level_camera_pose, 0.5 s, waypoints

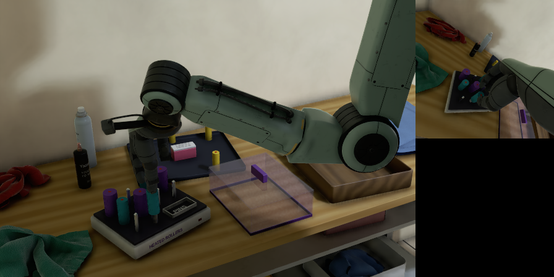R -131 551 956, 0 100 0, -30 0 95, 23, tips 19 35 149, 31 76 150, 8 77 149, -13 49 77. Base. Camera 691, -1 44 90, 100 3 0
R467638489500600500470500595023t500500500i500500500m500500500r500500500 B500500500

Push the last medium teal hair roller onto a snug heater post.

R468639490500600500470500595006t500509500i500491500m500492500r500499504
